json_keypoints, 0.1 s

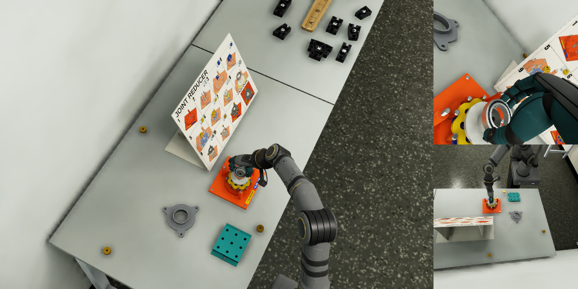R 434 -343 98, 0 -2 -100, 100 0 0, 42, tips 13 11 105, 18 66 105, 4 66 105. Base. Camera 212 411 1598, 20 -47 -86, -89 -46 4
{"arm": {"points": [433.8, -341.1, 217.9, 403.3, -343.0, 97.8, 465.2, -342.8, 98.1], "thumb": [12.9, 11.3, 104.8], "index": [17.7, 65.9, 105.0], "middle": [3.8, 65.7, 105.2]}, "base": [0.0, 0.0, 0.000]}

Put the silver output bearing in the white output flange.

{"arm": {"points": [428.0, -336.8, 213.5, 410.0, -342.9, 92.7, 457.0, -342.7, 94.8], "thumb": [13.5, 18.2, 103.6], "index": [17.5, 62.0, 104.5], "middle": [3.5, 63.3, 104.5]}}
